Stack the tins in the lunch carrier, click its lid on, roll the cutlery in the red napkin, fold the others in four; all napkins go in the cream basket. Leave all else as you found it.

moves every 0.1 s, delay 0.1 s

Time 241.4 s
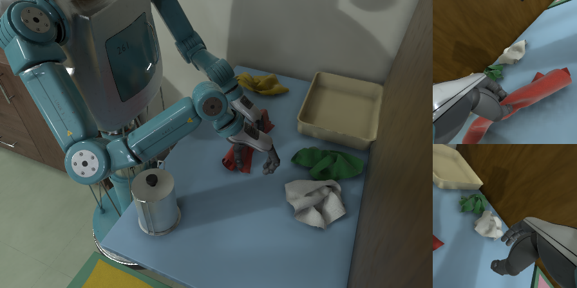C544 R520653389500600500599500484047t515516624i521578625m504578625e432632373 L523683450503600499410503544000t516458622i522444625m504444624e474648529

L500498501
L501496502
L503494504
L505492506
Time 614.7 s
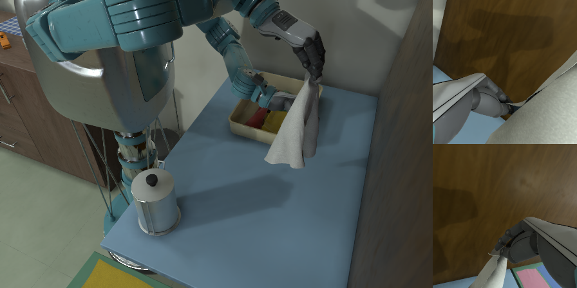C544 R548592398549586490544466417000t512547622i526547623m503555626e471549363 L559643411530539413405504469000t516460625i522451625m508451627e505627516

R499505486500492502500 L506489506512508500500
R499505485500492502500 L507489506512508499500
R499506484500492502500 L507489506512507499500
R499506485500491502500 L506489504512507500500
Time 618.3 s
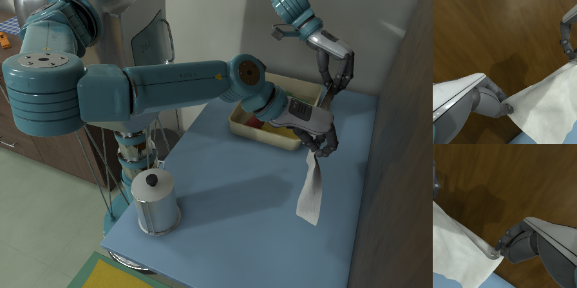C544 R546616368531594514589476462000t512547622i526546623m503555626e444564340 L568616417514593466417530548000t515460625i522451625m508451627e524580517

hold
hold
hold
hold
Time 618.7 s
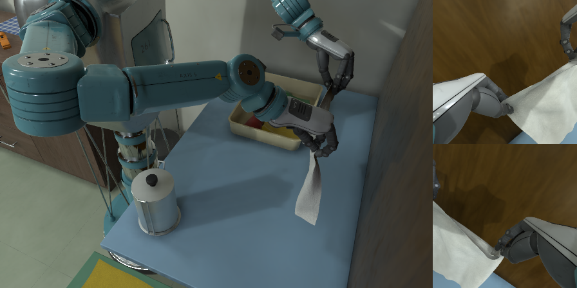C544 R546616368531594514589476462000t512547622i526546623m503555626e444564340 L568616417514593466417530548000t515460625i521451625m508451627e524580517

hold
hold
hold
R501502499 L502501499500500499500
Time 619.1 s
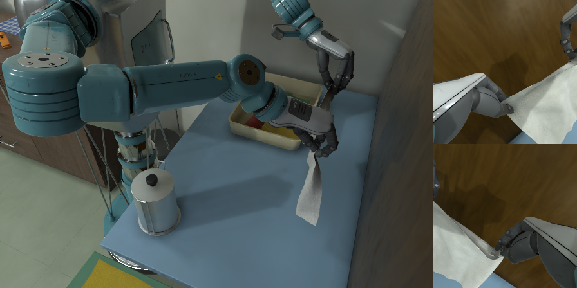C544 R546616368531594514589476462000t512547622i526546623m503555626e444564340 L568616417514593466417530548000t515460625i521451625m508451627e524580517

R503504498499500499500 L504503498500501498500
R507508496498501497500 L508506497501501497500
R511511495497501496500 L512508496501501496500
R514514494497501495500 L514510494501502495500
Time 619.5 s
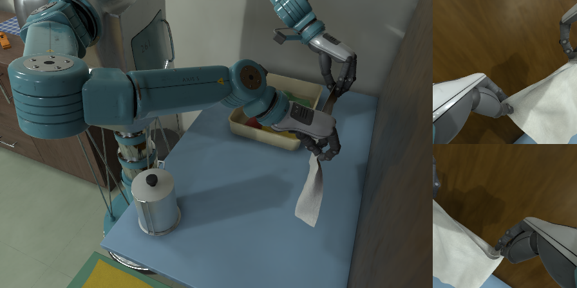C544 R549619366534593511588472462000t512547622i526546623m503555626e446566340 L571618416518593467419533549000t515460625i521451625m508451627e524582515

R515515493497502495500 L516512494501502494500
R515516493497502495500e512510504 L516512493501502494500
R514516493497502494500e511510504 L516512494501502494500
R512515494497502495500t506520490e509512503 L513512495501502495500
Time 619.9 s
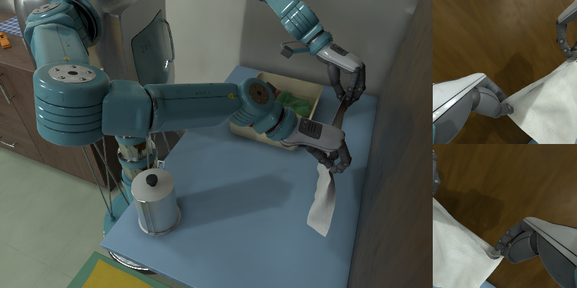C544 R555625364540591507585465461000t512547622i526546623m503555626e449570341 L577622413523592467423538552000t515460625i521451625m508451626e523584511

R509515495498501497500 L510513496500502497500
R506515496 L507513498500501498500
R503513498499500499500 L504512499
R499513500499501500500 L500513501500499500500
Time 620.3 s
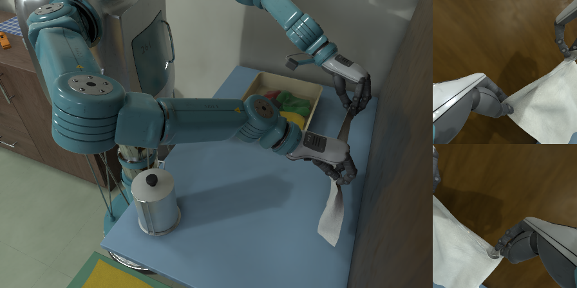C544 R559632362544590504583461461000t512547622i526546623m503555626e453575343 L581629411527591468426541554000t515460625i521451625m508451626e522588507

R496514501500501501500 L496514502501499501500e499504500
R493515503500501503500 L493515504502499502500e500502502
R490516504499501504500 L489516506502499503500
R487517505499501505500 L486517507502498504500
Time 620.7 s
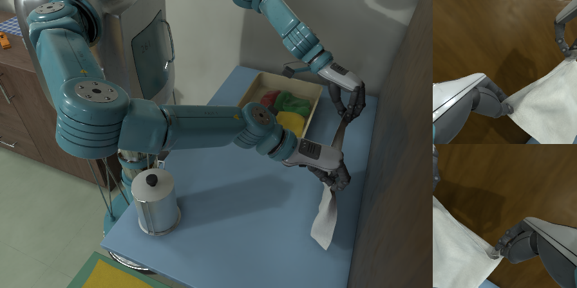C544 R556638363541591503584463460000t512547622i526546623m503555626e453578343 L578635413524592470424538553000t515460625i521451625m508451626e522590508

R485517506500502505500 L485516507503498504500
R485517506500502505500 L485516508503498504500
R485516507499501506500 L485517508503498504500
R485517507499501506500e500500500 L484518508503499504500
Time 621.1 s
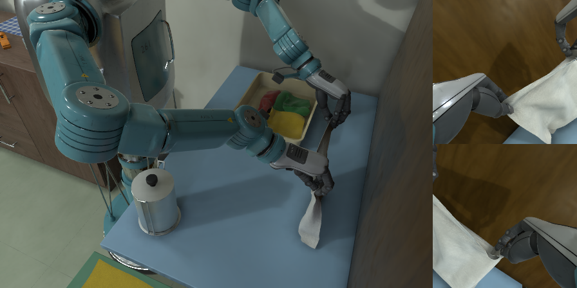C544 R551644366535594502585469458000t512547622i526546623m503555626e453579343 L572641415521594473421532552000t515460625i522451625m508451627e522593510

R484518507500501505500e500501500 L484518508503499503500
R484518507501501504500 L484518508503499503500
R483518507501500504500 L483519508503500503500
R483518506501500503500 L482520508502501503500
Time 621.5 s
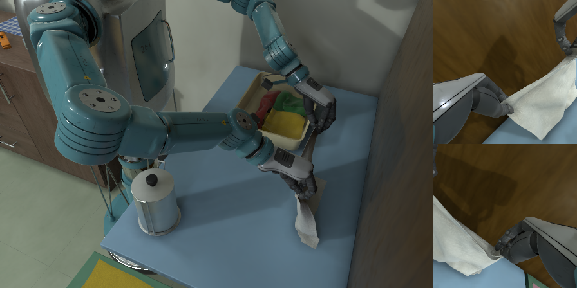C544 R544652369529596502587475457000t512547622i526546623m503555626e453580343 L565649419516596477419526552000t515460625i522451625m508451627e521596513

R483519507501499503500 L482520509502500503500e499507507
R483519507501499504500 L483520509502500503500
R483519507501500504500 L483520508502501503500
R483519507501500503500 L483521509503501503500
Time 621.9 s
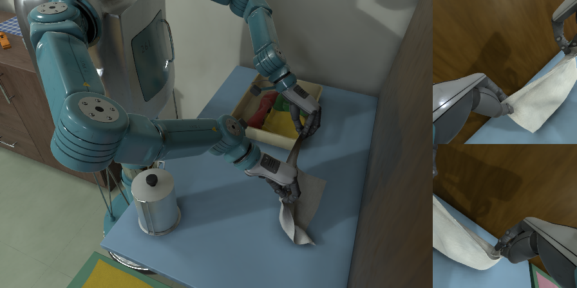C544 R535661373524597504588480457000t512547622i526546623m503555626e451584342 L556659422512597480418521554000t515460625i522451625m508451627e521601516

R482519507501500503500 L483520509503500503500
R483518507501501504500e502506502 L482520509502500503500
R483519507500502504500 L482519509502500503500
R484518508499503504500 L483520509502501503500
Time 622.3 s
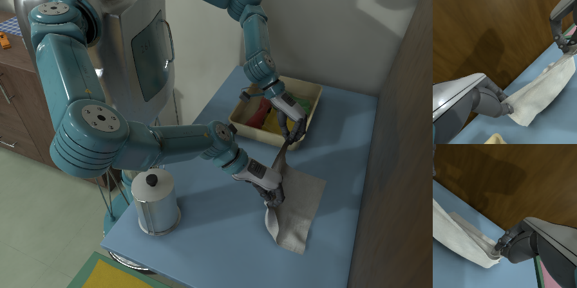C544 R529668376519598505589485456000t512547622i526546623m503555626e450587342 L550666426508598482418517554000t515460625i522451625m508451627e520605518

R483519508499503504500 L483520508502501503500e497508504
R483519507499503504500 L483520509502500503500e497508504
R483519507499502504500 L483520509502500502500e496509504
R484517507499502504500 L483520509502500502500
